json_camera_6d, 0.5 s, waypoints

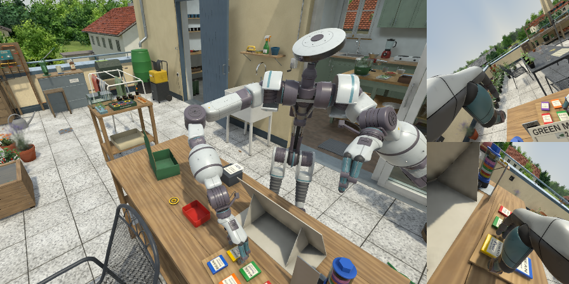R 103 470 980, 2 88 48, 51 40 -76, 69, tips 21 13 153, 30 103 155, 6 103 154. L 408 134 697, -23 96 18, 58 -1 81, 23, tips 21 -28 153, 23 -88 154, 9 -54 93. Base. Camera 934, -2 -87 -49
{"right": {"position": [0.103, 0.470, 0.980], "rotation": [0.862, -0.262, 0.434, 0.506, 0.403, -0.762], "gripper": 0.069, "thumb": [0.021, 0.013, 0.153], "index": [0.030, 0.103, 0.155], "middle": [0.006, 0.103, 0.154]}, "left": {"position": [0.408, 0.134, 0.697], "rotation": [-0.777, -0.292, 0.558, 0.585, -0.007, 0.811], "gripper": 0.023, "thumb": [0.021, -0.028, 0.153], "index": [0.023, -0.088, 0.154], "middle": [0.009, -0.054, 0.093]}, "base": [0.000, 0.000, 0.000]}

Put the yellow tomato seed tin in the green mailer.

{"right": {"position": [0.103, 0.480, 0.986], "rotation": [0.862, -0.260, 0.435, 0.506, 0.402, -0.763], "gripper": 0.069, "thumb": [0.021, 0.013, 0.153], "index": [0.030, 0.103, 0.155], "middle": [0.005, 0.103, 0.154]}, "left": {"position": [0.408, 0.134, 0.697], "rotation": [-0.777, -0.293, 0.558, 0.585, -0.007, 0.811], "gripper": 0.023, "thumb": [0.021, -0.028, 0.153], "index": [0.022, -0.089, 0.154], "middle": [0.009, -0.054, 0.094]}, "base": [0.000, 0.000, 0.000]}
